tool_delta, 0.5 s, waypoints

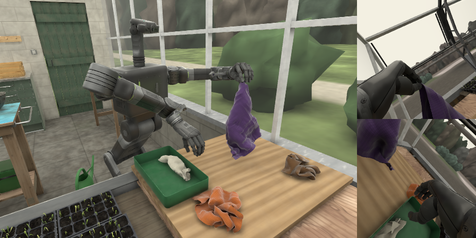R 49 458 806, 13 99 -10, 79 -16 -60, 50, tips 15 14 124, 21 79 125, 4 80 125, -13 79 122, -28 82 109. L 276 190 927, 12 47 -88, -7 88 46, 0, tips 15 -40 125, 22 -52 126, 4 -52 126, -13 -47 122, -28 -49 109. Base. Camera 1379, -1 36 93, 100 4 0

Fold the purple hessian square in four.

R500500500500500500499t500500500i500500500m500500500r500500500l501499500 L497498499500498499501t501488496i499508497m500504498r501501500l500500500 B500500500
